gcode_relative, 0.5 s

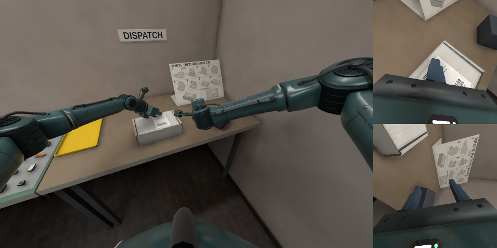R 625 -59 978, 91 2 -41, 40 18 90, 70. L 705 140 909, 60 -45 -66, -60 -80 0, 0. Base. Head -1 38. Camera 114 -2 1290, 79 -1 -61, -2 -100 0

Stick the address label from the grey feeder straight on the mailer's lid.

T2 G91 G1 X-15.3 Y15.8 Z37.0 A-0.1 B0.3 C0.0 S40.0
